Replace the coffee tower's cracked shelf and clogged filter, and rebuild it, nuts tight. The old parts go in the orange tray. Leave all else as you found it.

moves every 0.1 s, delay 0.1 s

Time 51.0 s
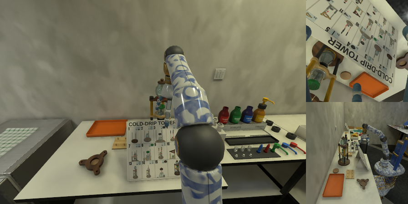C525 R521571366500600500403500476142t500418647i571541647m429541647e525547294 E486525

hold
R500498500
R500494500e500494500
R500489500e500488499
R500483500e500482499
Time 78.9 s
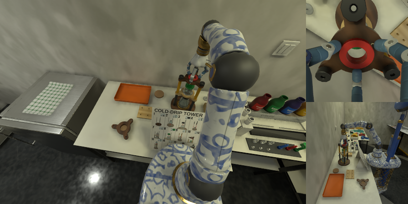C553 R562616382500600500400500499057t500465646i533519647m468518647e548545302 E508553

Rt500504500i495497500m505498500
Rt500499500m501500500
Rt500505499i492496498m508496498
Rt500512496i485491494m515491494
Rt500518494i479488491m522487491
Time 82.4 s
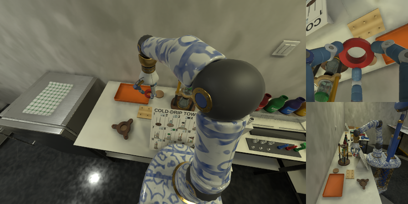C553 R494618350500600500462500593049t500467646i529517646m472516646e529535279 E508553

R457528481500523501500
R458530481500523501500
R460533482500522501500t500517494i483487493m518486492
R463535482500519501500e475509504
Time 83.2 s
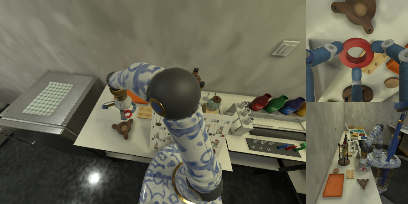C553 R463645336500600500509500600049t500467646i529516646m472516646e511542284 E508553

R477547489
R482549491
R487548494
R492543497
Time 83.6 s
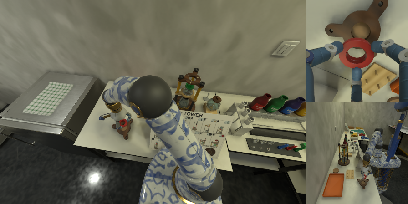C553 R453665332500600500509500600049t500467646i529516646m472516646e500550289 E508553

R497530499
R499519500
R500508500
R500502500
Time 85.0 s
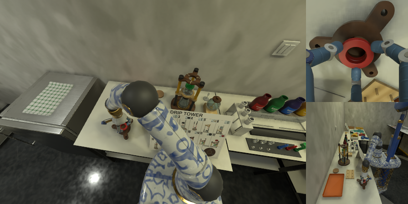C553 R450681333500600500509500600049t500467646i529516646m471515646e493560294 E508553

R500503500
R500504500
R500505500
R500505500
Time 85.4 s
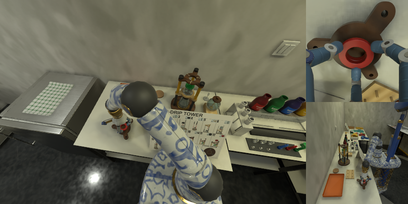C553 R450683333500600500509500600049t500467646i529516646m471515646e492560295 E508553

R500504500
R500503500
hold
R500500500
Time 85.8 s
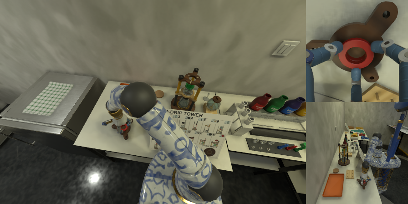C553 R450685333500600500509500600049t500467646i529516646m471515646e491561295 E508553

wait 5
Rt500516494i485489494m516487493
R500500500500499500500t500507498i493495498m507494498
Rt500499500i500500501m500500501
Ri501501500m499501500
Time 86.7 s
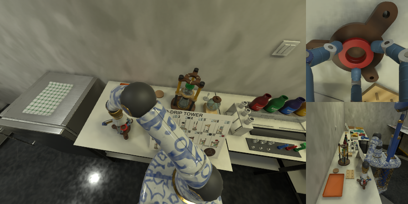C553 R450684333500600500508500600050t500466646i529516646m471515646e491561295 E508553

Rt500499500i501501500m498501500
Rt500499500i502501500
Rt500497500i503502500m496502500
Rt500493500i507504500m493505500
Rt500494500i507505500m492506500
Ri507505500m493506500
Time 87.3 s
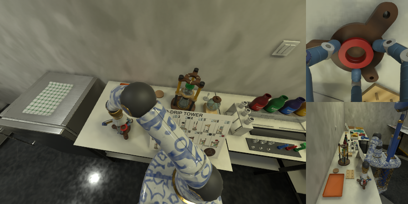C553 R450684333500600500508500600059t500461647i533518646m468517646e491561295 E508553

Rt500499500i505504500m495505500
R500496500i501501500m496503500
R500490500i499500500
R501481500500503500500i497499500m501499500
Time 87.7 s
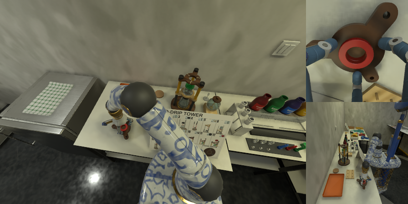C553 R450684333500600500508500600072t500458647i539523646m461523646e492561295 E508553

R501473500500507500500t500501500i499500500m500499500
R502462500500514500500t500507500i495497500m506496500
R505453501500520500500t500512500i491494500m510494500
R509449503499523500500t500512500i490494500m510494500
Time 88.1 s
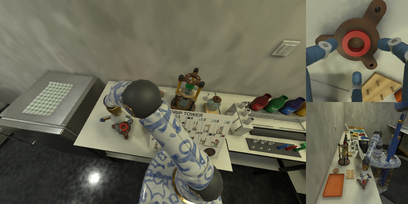C553 R450673333500600500519500598069t500459647i537522646m461522646e495555291 E508553

R511448505499524500500t500505500i490494500m510494500
R515448508499525499500t500505500i496497500m509495500
R519449510500525499500i496497500m504498500
R523452512500524499500i497498500m504498500
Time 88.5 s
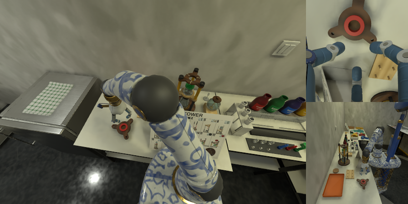C553 R455651335499600500551500586045t500470647i526515647m473515646e503546284 E508553

R527455514500524499500t500504499i494497499m504498499
R531458516499525500500t500501500i499500500m500500501
R534461518499525500500t500499500m500500501
R537464520500525499500
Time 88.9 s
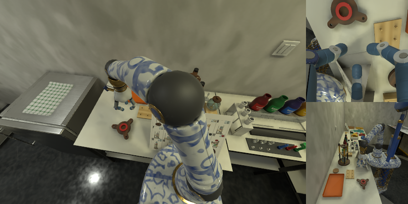C553 R464634340500600500575500566036t500474646i523513646m477513646e512539279 E508553

R539468521500524499500t500499500
R541471522500524499500
R543475524500525500500
R544478525500525500500
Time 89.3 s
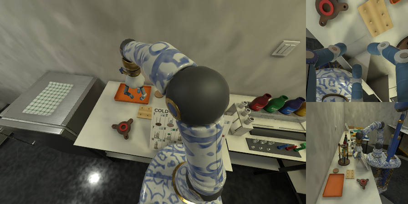C553 R480619348499600500594500535039t500473646i524514646m476514647e519537278 E508553

R545481525499524499500
R546484525499524499500
R546486525500525499500
R547488525500525500500
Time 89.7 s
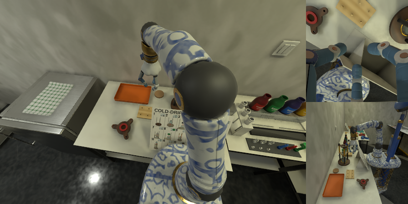C553 R501609360500600500600500495039t500473646i524514646m476514647e523537281 E508553

R548490525500524500500
R548493526500524499500
R548495527500525499500
R548496527500525500500
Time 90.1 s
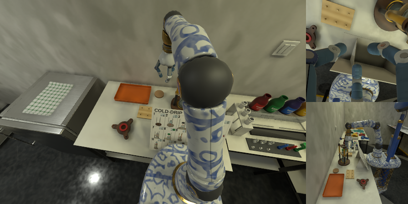C553 R521604371499600500591500460039t500473646i524514646m476514647e525539289 E508553

R548498526501524500500
R548500526501524499500
R549501526500525499500
R549503526500525500500
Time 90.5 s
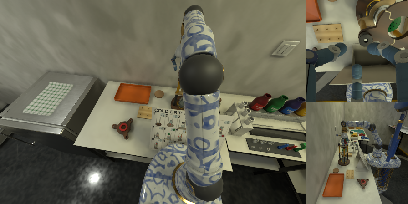C553 R542603382500600500571500430039t500473646i524514646m476514647e529546301 E508553

R549505526500525500500
R544507524500522500500
R539509522501520500500
R529509516501515499500
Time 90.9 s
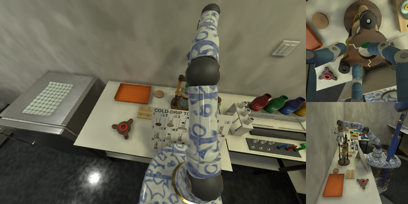C553 R562605393499600499542500409039t500473646i524514646m476514647e539557316 E508553

R518508509500510499500
R508505505500505500500
R503502502501502500500
hold
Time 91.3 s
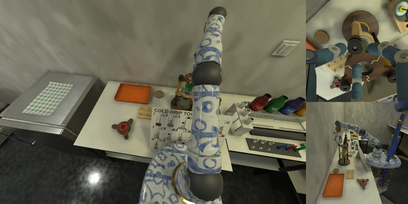C553 R571609397500600499527500404039t500473646i524514646m476514647e546565322 E508553

hold
hold
hold
R500501501500505500500
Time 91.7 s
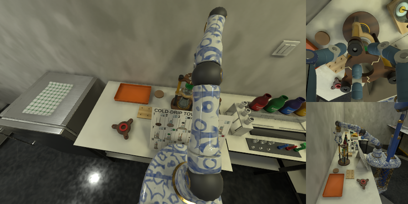C553 R571609397500600500526500403039t500473646i524514646m476514647e546564322 E508553

R500503502500510500500
R500506502500512500500
R499508502500512500500
R499510501500509500500
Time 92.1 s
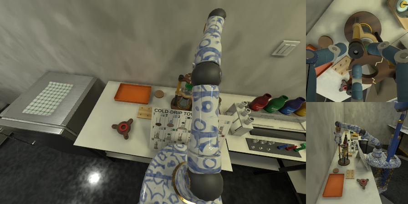C553 R571610398500600500515500401039t500473646i524514646m476514647e545565322 E508553

R500511501
R500507500
hold
hold
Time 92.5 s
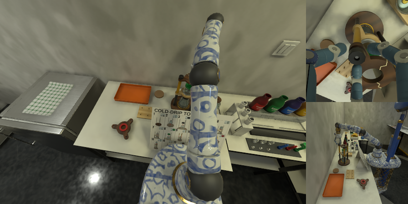C553 R571614398500600500507500400039t500473646i524514646m476514647e544565322 E508553

Rt500502500i498499500m504498499
Rt500505500i496498500m505497499
Rm505497499
Rt500505500i496498500m504497500
Rt500505500i496497500m504498500
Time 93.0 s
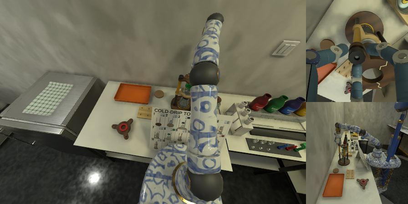C553 R571614398500600500507500400031t500477646i521512646m480512646e544565322 E508553

Ri496497500m499500500
Rt500505500i496497500
Rt500501500i499500500m501499500
Rt500512494i486492492m518490491
Rt500520489i475486484m528484483
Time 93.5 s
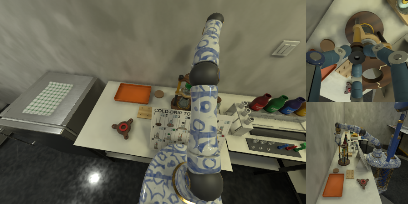C553 R571614398500600500507500400025t500481647i517510647m480511647e544565322 E508553

Rt500524486i471483479m531482478
hold
Rm531482478
Ri471485480
Rm531481478
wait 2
R500498500
Rt500523486i471486479
hold
Rt500527483i467484474m534479472
Rt500529481i464482470m537477468
Rt500530480i463481468m538476466
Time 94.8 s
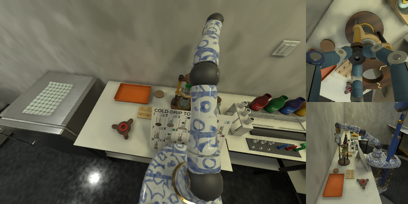C553 R571615398500600500507500400020t500483645i515508646m483511646e544565322 E508553

R500498500500499500500
R500498500500497500500i463482469
R500498500500493500500
R500498500500488500500
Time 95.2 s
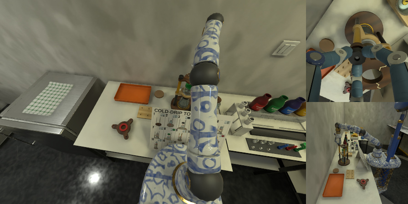C553 R571615399500600500510500401020t500484645i515509645m482510646e544565322 E508553

R500497500500484500500
R499497500500481500500i465480469m539478467
R499498499501478500500
R499497499501477500500i467479470m541480467
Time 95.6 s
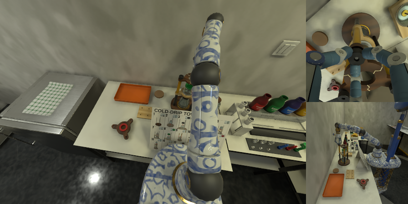C553 R571615399500600500534500406020t500484645i512510645m480508646e545566323 E508553

R499497499500475500500
R499498499500472500500
R499498499501465500500
R499497499501455500500t499530480i467479470m541481466
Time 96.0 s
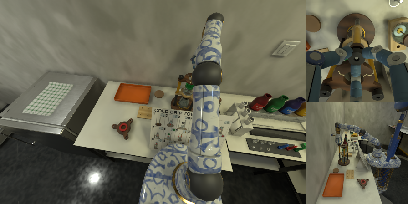C553 R570615399500600500568500426020t500483645i513510645m481508646e546565322 E508553

R499497498501449500500e500498499
R499497498501447499500
R500497498501447499500
R500497498500446500500
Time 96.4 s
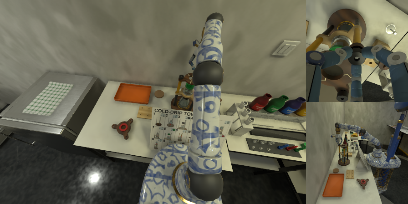C553 R570614399500600500600500490020t500484645i514509645m481509646e546564321 E508553

R501497498500446500500t499530480m541479465
R501497498501447500500
R501497498501447500500
R502497499500446500500
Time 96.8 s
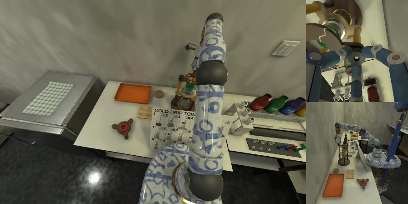C553 R570614398500600500583500556020t500483645i514509645m482509646e548563320 E508553

R502497499500446500500
R502497499501447500500
R503497499501447500500t499530480m541480465
R503497500501446500500t499530480
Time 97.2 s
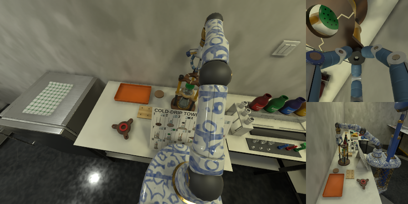C553 R570614398500600500511500599020t500483645i514508645m482509646e550562320 E508553

R503497500501446500500t499530480
R502497500501447500500t499530480m540479466
R502497501500447500500t499530480i463482469
R502497501500446500500t499529480i463483469
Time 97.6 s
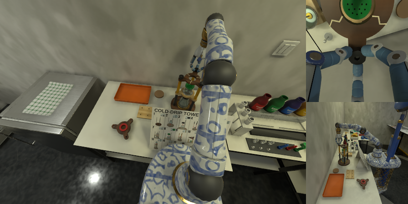C553 R570614398500600500437500578020t500483645i516507646m484511646e552561319 E508553

R501497501501447500500t499529481m538477466
R501497501501447500500t499529481
R501497501501446499500
R501497501501446500500t499529481i462483469m538476465
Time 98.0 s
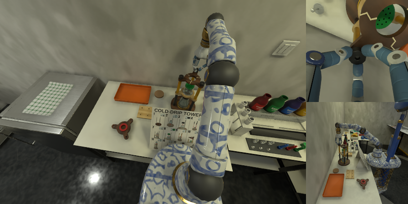C553 R570614398500600500401500511020t500484645i516507646m484511646e555562319 E508553

R500497501501446500500
R500497501501447500500
R500497501501458500500
R500497501500479500500t499529481i462483469m537476467
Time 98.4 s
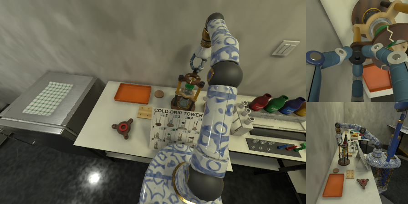C553 R571614398500600500420500439020t500484645i516508646m483511646e557562318 E508553

hold
hold
R500500500500500500500
hold
hold
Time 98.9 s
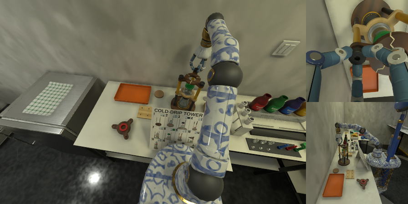C553 R571614398500600499428499431020t500484645i515508646m483511646e558562319 E508553

hold
R500500500500500500500
hold
Rt499529481i463484469
hold
Rt499527482i465483471m537477468
R500499500500501500500t500514493i480492489m520487488
R500497500501502500500t500499500i500500501m501500500
R499497501501516500500i501500500m499500500
R498497500500537500500t500499500i501500500m499500500
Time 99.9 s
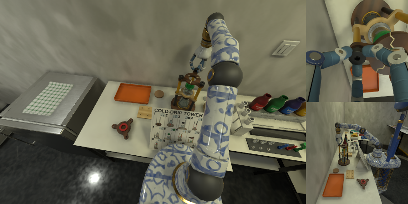C553 R571614398499600500427499432022t500483645i516509646m482511646e558562318 E508553

R498499500500550500500t500499500i500501499m499500500
R499499500500554500500t500497500i500502499m498501500
R499499500499555500500t500494500i502504499m496501500
R500500500499555500500t500494500i504504500m497501500
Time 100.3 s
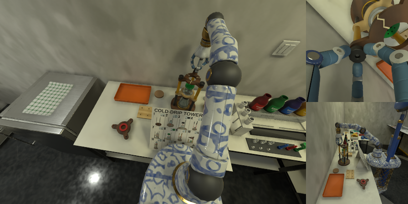C553 R570614398500600501401500489027t500480646i519510646m481512647e556561318 E508553

R500500500500555500500i503503500
R500500499500554500500
R500500499500554501500
R500500500500555501500
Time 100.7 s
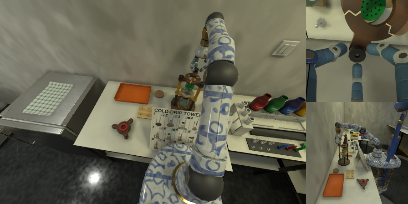C553 R570614398500600500423500563036t500474646i522513646m478513647e554562319 E508553

R500499500500555500500
R500500500499555500500
R500500500499555501500
R500500500500554501500
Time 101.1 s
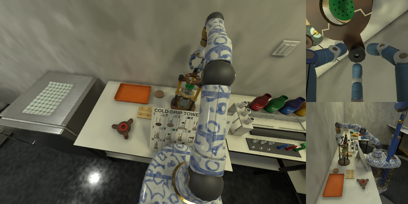C553 R570614398500600500491500600036t500474646i522513646m478513647e552562319 E508553

R500500500500554500500
R500500500500555500500
R500500500500555500500
R500499500500554500500
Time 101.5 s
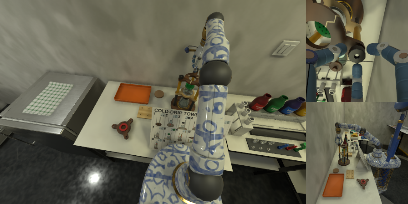C553 R570614398500600500565500576036t500474646i522513646m478513647e550562320 E508553

R500499500499554500500
R500500500499555501500
R500500500500555500500
R500500499500554500500
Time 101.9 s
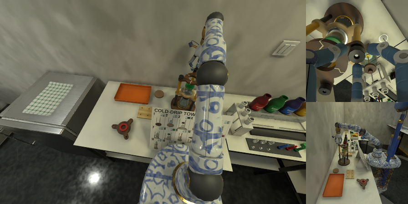C553 R570614398500600500599500516036t500474646i522513646m478513647e548563321 E508553

R500500500500554500500
R501500500500554500500t500499501m501499500
R500500500500555500500t500504501i497498501m504497500
R500500500499555500500
